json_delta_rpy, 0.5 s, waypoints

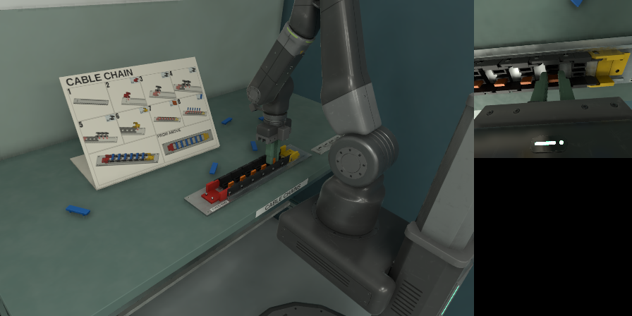R 353 -37 35, -9 -1 -100, 10 -99 0, 17. Base. Camera -262 686 593, 63 -59 -52, -65 -76 8

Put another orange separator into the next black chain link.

{"arm": {"position": {"x": -2.1, "y": 0.0, "z": -3.1}, "rotation": {"roll": 0.8, "pitch": -5.4, "yaw": 0.0}, "grip": 0.00}, "base": {"forward": -0.1, "left": 0.1, "turn_left": 0.0}}
